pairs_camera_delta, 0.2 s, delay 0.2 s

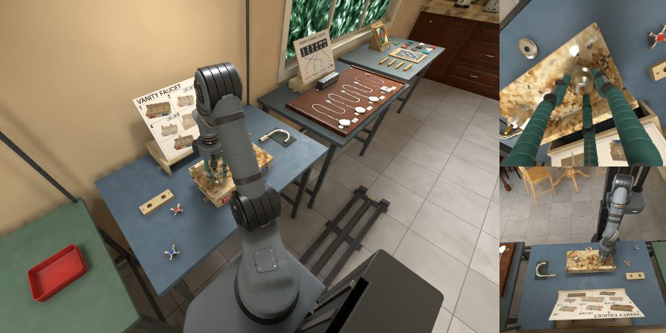R -142 33 905, 0 66 75, -58 61 -54, 52. Base. Camera 808, 0 -67 -74

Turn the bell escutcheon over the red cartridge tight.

position x=+0 y=+0 z=+0 rotation rx=-0.1 ry=-35.5 rz=-40.2 | base forward=+0 left=+0 turn_left=+0.0
